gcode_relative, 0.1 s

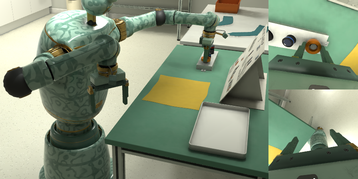R 418 -320 169, 1 0 -100, -58 -81 -1, 110. L 514 552 56, -2 -3 -100, 12 -99 2, 50. Base. Camera 981 -1229 756, -41 80 -44, 89 45 0

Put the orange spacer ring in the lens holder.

T2 G91 G1 X-0.1 Y-0.1 Z-4.5 A0.0 B0.0 C0.0 S39.7
